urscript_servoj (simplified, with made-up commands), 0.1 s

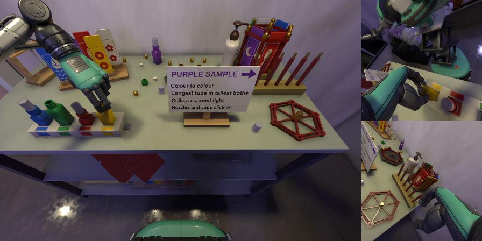R joints 79 65 -22 64 82 -98 -37, 538 -526 1050, -1 0 -100, 87 49 0, 38, tips 15 20 124, 23 73 125, 6 73 125, -10 40 66, -21 39 60. L joints 77 53 -54 89 113 -107 -89, 469 241 911, 1 0 -100, 62 78 1, 21, tips 15 -29 124, 23 -64 125, 6 -65 125, -10 -42 56, -22 -42 51. Torso joints 183. Base. Head 0 40. Camera 170 0 1220, 61 0 -79, 0 -100 0
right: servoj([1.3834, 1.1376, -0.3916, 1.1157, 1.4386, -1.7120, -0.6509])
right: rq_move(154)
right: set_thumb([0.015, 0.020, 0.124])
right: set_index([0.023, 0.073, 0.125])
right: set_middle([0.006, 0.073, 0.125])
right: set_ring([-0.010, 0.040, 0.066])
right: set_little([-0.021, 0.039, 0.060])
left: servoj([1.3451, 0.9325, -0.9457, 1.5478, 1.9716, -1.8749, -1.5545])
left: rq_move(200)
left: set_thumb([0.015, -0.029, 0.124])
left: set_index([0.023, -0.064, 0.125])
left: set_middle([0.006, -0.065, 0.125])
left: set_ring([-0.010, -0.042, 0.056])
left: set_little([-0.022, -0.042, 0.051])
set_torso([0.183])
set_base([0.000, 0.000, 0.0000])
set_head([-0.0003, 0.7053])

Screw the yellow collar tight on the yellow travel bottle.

right: servoj([1.3842, 1.1373, -0.3917, 1.1157, 1.4382, -1.7123, -0.6505])
right: rq_move(153)
right: set_index([0.023, 0.074, 0.125])
right: set_ring([-0.010, 0.039, 0.066])
right: set_little([-0.021, 0.039, 0.059])
left: servoj([1.3414, 0.9391, -0.9428, 1.5515, 1.9725, -1.8657, -1.5435])
left: rq_move(239)
left: set_thumb([0.015, -0.048, 0.118])
left: set_index([0.022, -0.054, 0.122])
left: set_middle([0.006, -0.056, 0.122])
left: set_ring([-0.011, -0.043, 0.056])
left: set_little([-0.021, -0.042, 0.051])
set_base([0.000, 0.000, -0.0002])
